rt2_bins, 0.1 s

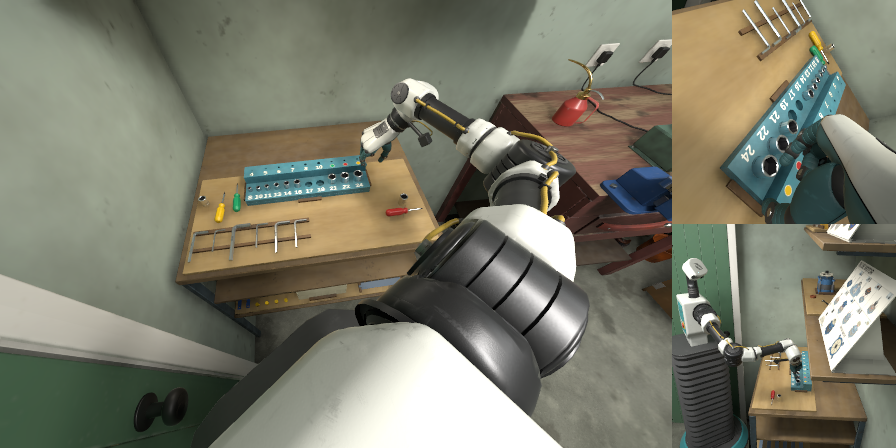R 409 -550 130, 16 -18 -97, 47 88 -9, 23, tips 15 21 124, 16 73 125, 6 43 74, -10 40 66, -21 39 59. Base. Head -43 55. Camera 43 -56 658, 42 -38 -82, -68 -74 0

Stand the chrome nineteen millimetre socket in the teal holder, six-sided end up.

0 123 126 128 128 129 142 195 128 128 128 128 128 128 128 128 128 128 128 128 128 128 128 128 128 128 128 128
